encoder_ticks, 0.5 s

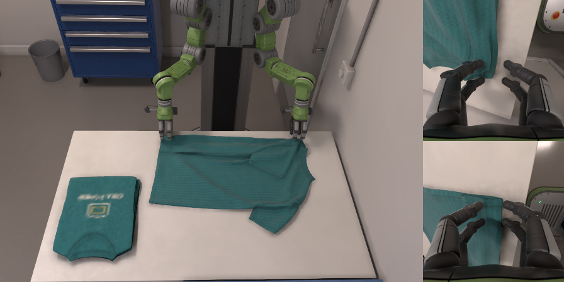R joints 24 -42 46 102 153 108 -58, 380 -297 31, 32 0 -95, -95 0 -32, 33, tips 18 -25 147, 18 24 147, -18 24 147, -18 -24 147. L joints 25 -35 36 108 151 112 120, 379 299 32, 32 0 -95, -95 0 -32, 33, tips 19 25 147, 18 -25 147, -18 -24 147, -18 25 147. Torso joints 724. Base. Camera 1568 -157 1336, -66 4 -75, 2 100 3
2326,1576,2572,3203,3788,3280,1388,33,18,-25,147,18,24,147,-18,24,147,-18,-24,147,2331,1644,2461,3278,3765,3325,3411,33,19,25,147,18,-25,147,-18,-24,147,-18,25,147,724,0,0,2048

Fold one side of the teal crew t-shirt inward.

2317,1584,2589,3190,3739,3345,1364,47,18,-32,147,18,31,147,-18,31,147,-18,-31,147,2323,1640,2492,3257,3721,3377,3397,47,19,32,147,18,-32,147,-18,-31,147,-18,32,147,726,0,0,2048
